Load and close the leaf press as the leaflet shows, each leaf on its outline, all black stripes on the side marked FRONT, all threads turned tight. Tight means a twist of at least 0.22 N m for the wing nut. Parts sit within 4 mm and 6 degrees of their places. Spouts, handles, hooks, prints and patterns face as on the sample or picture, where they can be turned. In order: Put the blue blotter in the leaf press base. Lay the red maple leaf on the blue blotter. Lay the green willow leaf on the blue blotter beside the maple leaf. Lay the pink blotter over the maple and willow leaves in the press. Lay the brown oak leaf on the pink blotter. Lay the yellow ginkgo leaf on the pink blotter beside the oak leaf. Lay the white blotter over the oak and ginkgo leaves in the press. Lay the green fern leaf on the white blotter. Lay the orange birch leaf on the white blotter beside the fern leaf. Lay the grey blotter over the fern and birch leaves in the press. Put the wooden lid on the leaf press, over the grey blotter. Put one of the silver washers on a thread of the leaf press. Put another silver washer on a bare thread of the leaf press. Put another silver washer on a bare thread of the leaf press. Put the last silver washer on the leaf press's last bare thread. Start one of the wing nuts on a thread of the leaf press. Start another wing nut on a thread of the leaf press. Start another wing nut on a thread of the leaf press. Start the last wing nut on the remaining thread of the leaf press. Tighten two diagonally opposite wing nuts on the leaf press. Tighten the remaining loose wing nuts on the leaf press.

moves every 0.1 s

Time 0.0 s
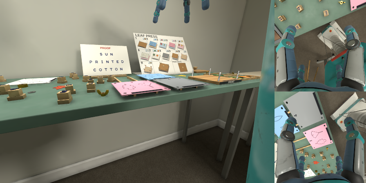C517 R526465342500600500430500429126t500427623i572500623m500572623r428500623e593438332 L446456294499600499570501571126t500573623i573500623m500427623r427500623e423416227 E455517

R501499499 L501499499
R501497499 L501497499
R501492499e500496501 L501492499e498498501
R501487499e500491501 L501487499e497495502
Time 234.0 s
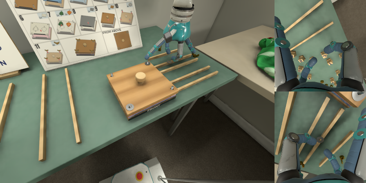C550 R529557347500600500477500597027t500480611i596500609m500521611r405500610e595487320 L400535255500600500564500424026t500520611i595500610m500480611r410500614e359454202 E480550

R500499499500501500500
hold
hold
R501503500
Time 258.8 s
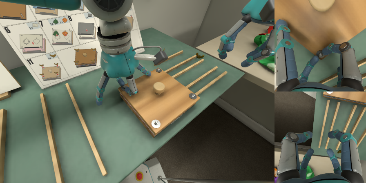C550 R560535315500600500500500600052t500468623i532500623m500533623r467500623e628463300 L490557305504600503559500419016t500515611i587500616m500486611r421500620e423486275 E480550

Lt500504500i502500499m500494500r497500498
Li505500496r491500495
Li507500494r487500492
Lt500501500
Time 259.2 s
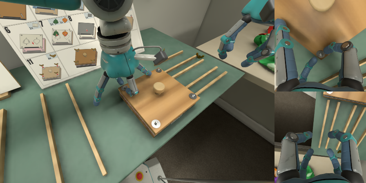C550 R560535315500600500500500600052t500468623i532500623m500533623r467500623e628463300 L490557305504600503559500419024t500519611i589500615m500481611r414500616e423486275 E480550

Li506500495r492500494
Lr494500495
Li505500496
Li505500495
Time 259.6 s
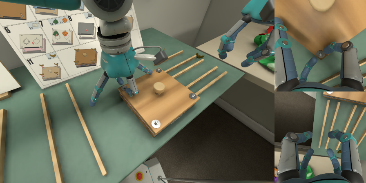C550 R560535315500600500500500600052t500468623i532500623m500533623r467500623e628463300 L490557305504600503559500419026t500519611i593500611m500480611r405500609e423486275 E480550

Li503500497r498500499
R497499504500503500500t500507500i491500500m500492500r508500500 L500493499i503500497
R492500512500508500500t500511500i488500500m500488500r512500500 L500484499i502500498
R486501522500515500500t500511500i488500500 L500471500i502500498
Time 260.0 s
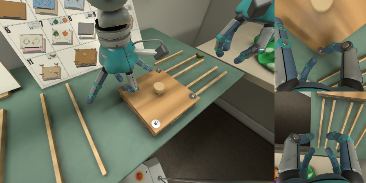C550 R557535319500600500509500600038t500475623i525500624m500526623r474500623e627465301 L490552305504600503559500419026t500519611i593500611m500480611r404500608e423485275 E480550

R480503533501522500500t500502500i496500499m500496499r504500499 L500460499
R474503542501527500500t500505498i491500496m500491497r509500497 L494452496
R470504547501530500500t500501500i498500499m500499500r501500500 L484449491i502500498
R469504550501532500500t500504499i494500498m500494498r506500498 L472457484499499500500i504500496
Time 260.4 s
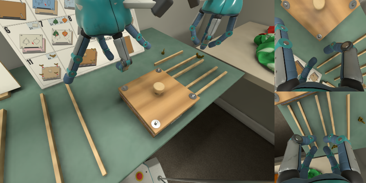C550 R545537337500600500548500588027t500479622i518500621m500520622r480500622e615474311 L486532302504600503559500419026t500519611i592500613m500480611r404500609e417474277 E480550

R469504550501532500500t500504499i494500498m500495498r505500498e461514524 L460472477
R469505549501532500500t500501501i502500502m500500501r500500501e459510522 L452485473499499501500
R469508549501532500500t500500501i501500501m500500501r500500501e455512520 L449494471499499501500
R473517544501528500500i505500503m500503503r497500503 L449498471499498501500
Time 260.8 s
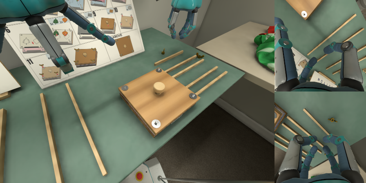C550 R533540356500600499580500560024t500481623i517500622m500518622r482500622e597479321 L468527293503600503560500420026t500519611i592500612m500480611r404500609e397469269 E480550

R480529536501523500500m500502501r498500501 L448499470
R487533523501515500500i502500501 L449499470499499501500
R494530511502508500500 L449499470499499501500
R499522503 L449499471499499501500
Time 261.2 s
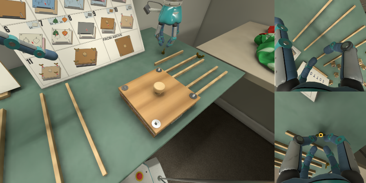C550 R526554367501600500592499538026t500481623i520500623m500520623r480500623e583486323 L442527278502600502562500422026t500519611i592500612m500480611r404500609e377467251 E480550

R501512500 L449499471499499501500
R501505500 L449499471500499501500
R500502499 L448499471500498501500
R500500499 L448498471499498501500
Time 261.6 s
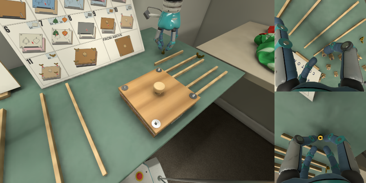C550 R526557367501600500592499538026t500481623i520500623m500520623r480500623e582488323 L423527268502600502564500423026t500519611i592500612m500480611r404500609e362462226 E480550

L449498471
L454503474499499502500
L463511479
L475515486
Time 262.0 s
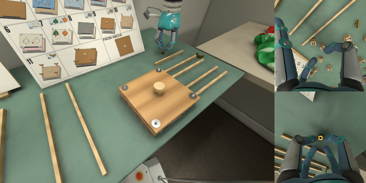C550 R526557367501600500592499538026t500481623i520500623m500520623r480500623e582488323 L402530256500600500565500424026t500519611i592500612m500480611r404500609e359455203 E480550

L488515493
L497511498
L500505500
hold
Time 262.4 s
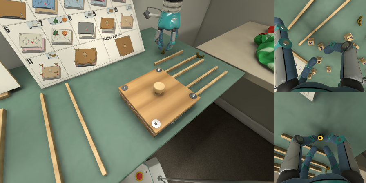C550 R526557367501600500592499538026t500481623i520500623m500520623r480500623e582488323 L400534255500600500565500424026t500519611i592500612m500480611r404500609e359456200 E480550

L501499499
hold
R500503499
R499511500500501500500
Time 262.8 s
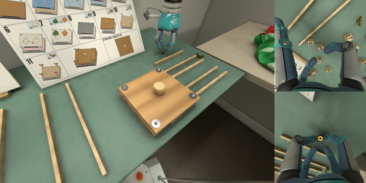C550 R526558367500600500592499538026t500481623i520500623m500520623r480500623e582489323 L400534255500600500565500424026t500519611i592500612m500480611r404500609e359456200 E480550

R499515500
R500513500
R500508499
hold
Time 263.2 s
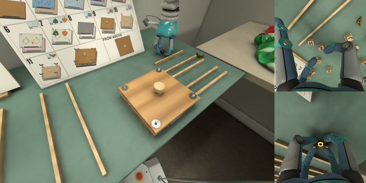C550 R526563367500600500593499538026t500481623i519500623m500520623r480500623e580491322 L400534255500600500565500424026t500519611i592500612m500480611r404500609e359456200 E480550

hold
hold
hold
R501500499
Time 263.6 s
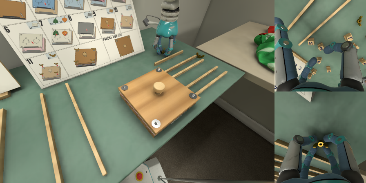C550 R526563367500600500593499538026t500481623i519500623m500520623r480500623e580491322 L400534255500600500565500424026t500519611i592500612m500480611r404500609e359456200 E480550

hold
hold
hold
hold
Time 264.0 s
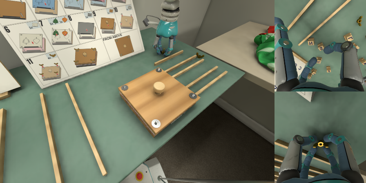C550 R526563367500600500593500538026t500481623i520500623m500520623r480500623e580491322 L400534255500600500565500424026t500519611i592500612m500480611r404500609e359456201 E480550

Rt500504500i495500500m500496500r504500500
R501501499
Rm500495500r504500500
R501500499t500504500i495500500m500495500r504500500
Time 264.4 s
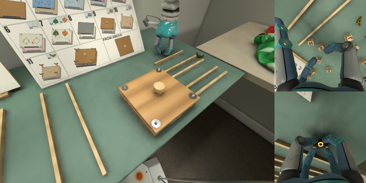C550 R526563367500600501593500537019t500484623i516500623m500517623r483500623e580491322 L400534255500600500565500424026t500519611i592500612m500480611r404500609e359456201 E480550

Rt500504500i495500500m500495500r504500500
Ri495500500m500495500r504500500
R501501499t500504500i495500500m500495500r504500500
Rt500499500i499500500m500499500
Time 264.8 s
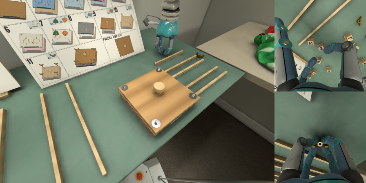C550 R526563367500600501593499537012t500487623i512500623m500513624r486500623e580491322 L400534255500600500565500424026t500519611i592500612m500480611r404500609e359456201 E480550

R500501499t500503498i495500497m500495497r505500497
R500501499t500505497i491500495m500491495r508500495
R500500499
Ri492500496m500493496
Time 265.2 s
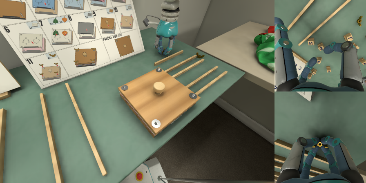C550 R526563367500600500593499537010t500488622i511500623m500511623r487500622e580491322 L400534255500600500565500424026t500519611i592500612m500480611r404500609e359456200 E480550

Rr507500497
R501500499
hold
hold
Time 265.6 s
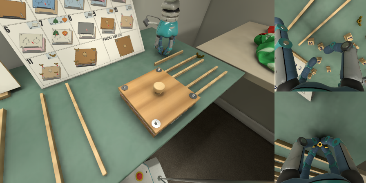C550 R526563367500600500593500537010t500488622i511500623m500511622r487500622e580491322 L400534255500600500565500424026t500519611i592500612m500480611r404500609e359456201 E480550

hold
hold
Lt500503503i503500497m500498502r501500501
Lt500514510i498500502m500487510r507500505
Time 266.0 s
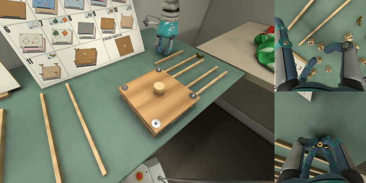C550 R526563367500600500593500537010t500488622i511500623m500511622r487500622e580491322 L400534255500600500565500424028t500521612i592500612m500479612r404500609e359456201 E480550

Lt500532515i489500507m500468515r515500511
Lt500541511i483500510m500456511r520500513
Lt500540503i484500508m500459503r518500510
Lt500526498i489500505m500473498
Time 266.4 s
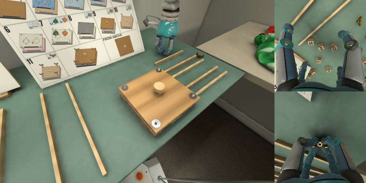C550 R526563367500600500593500537010t500488622i511500623m500511622r487500622e580491322 L400534255500600500565500424115t500564625i576500622m500436625r423500622e359456201 E480550

hold
Li498500501
hold
R501495500 Lt500491499i491500500m500508499r509500500
